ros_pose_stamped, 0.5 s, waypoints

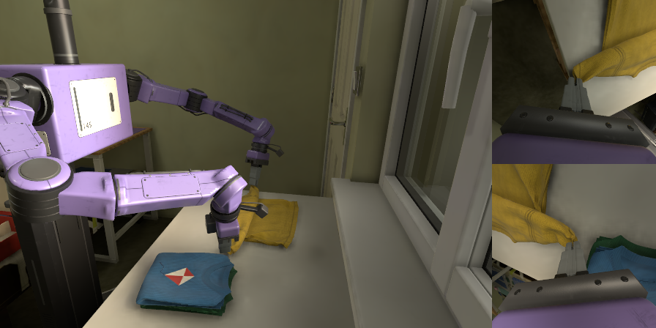R 540 -138 794, -11 29 -95, 43 -85 -31, 2. L 540 302 795, -11 -29 -95, -42 -85 31, 2. Base. Camera 723 -786 1258, -18 93 -33, 98 20 1
right_pose: {position: {x: 0.5405, y: -0.1379, z: 0.7945}, orientation: {x: -0.962, y: -0.225, z: 0.020, w: 0.154}}
right_gripper: {position: 0.0018}
left_pose: {position: {x: 0.5404, y: 0.3016, z: 0.7954}, orientation: {x: 0.962, y: -0.223, z: -0.020, w: 0.158}}
left_gripper: {position: 0.0024}
base: {forward: 0.0000, left: 0.0000, turn_left: 0.000}

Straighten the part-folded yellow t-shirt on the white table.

right_pose: {position: {x: 0.4791, y: -0.1381, z: 0.7900}, orientation: {x: -0.957, y: -0.239, z: 0.041, w: 0.159}}
right_gripper: {position: 0.0000}
left_pose: {position: {x: 0.4790, y: 0.3009, z: 0.7916}, orientation: {x: 0.957, y: -0.238, z: -0.039, w: 0.160}}
left_gripper: {position: 0.0054}
